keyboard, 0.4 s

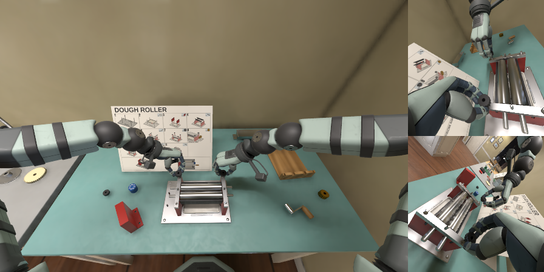R 72 488 290, -1 100 2, -99 -1 16, 17, tips 13 24 104, 20 54 106, 5 53 105, -9 36 47. L -98 489 295, 16 93 -32, -76 -9 -64, 16, tips 12 -23 105, 20 -54 106, 5 -50 105, -8 -35 50. Base. Camera 1481, 0 72 70, 100 0 0

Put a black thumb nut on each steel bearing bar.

R> d1 f3 j1 x15 thumb -1 1 0 index 1 -1 -1 L> f3 w1 x15
